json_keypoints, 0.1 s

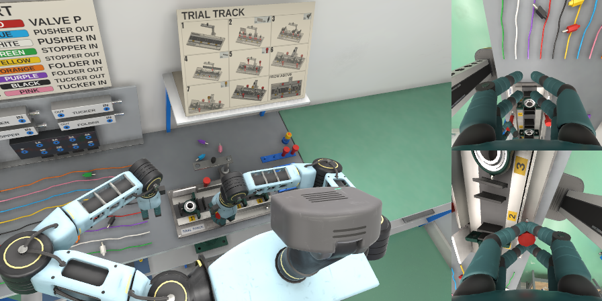R 312 11 81, -2 8 -100, -97 -26 0, 0, tips 19 -4 129, 19 5 130, -19 5 129, -19 -5 129. L 375 232 149, 0 0 -100, 100 -1 0, 11, tips 19 14 131, 19 -14 131, -19 -14 131, -19 14 131. Base. Camera -2 256 1107, 46 -29 -84, -30 -94 15
{"right": {"points": [314.8, 1.9, 201.0, 321.4, 13.9, 81.4, 302.1, 8.8, 81.4], "thumb": [19.2, -4.4, 129.1], "index": [18.6, 4.9, 130.2], "middle": [-18.6, 4.7, 129.4], "ring": [-18.6, -4.9, 129.5]}, "left": {"points": [374.7, 232.1, 268.6, 390.4, 231.5, 148.6, 359.1, 231.9, 148.6], "thumb": [18.6, 13.6, 130.7], "index": [18.6, -13.8, 130.7], "middle": [-18.6, -13.7, 130.9], "ring": [-18.6, 14.0, 130.5]}, "base": [0.0, 0.0, 0.000]}

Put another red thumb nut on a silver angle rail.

{"right": {"points": [313.8, 1.0, 196.1, 320.5, 13.0, 76.5, 301.2, 7.9, 76.5], "thumb": [18.8, 19.9, 112.5], "index": [18.6, -32.0, 99.6], "middle": [-18.6, -30.7, 100.9], "ring": [-18.6, 30.1, 100.9]}, "left": {"points": [374.6, 232.0, 268.6, 390.3, 231.5, 148.6, 359.1, 231.9, 148.6], "thumb": [18.6, 13.8, 130.8], "index": [18.6, -13.9, 130.6], "middle": [-18.6, -13.0, 130.8], "ring": [-18.6, 14.1, 130.5]}, "base": [0.0, 0.1, 0.000]}
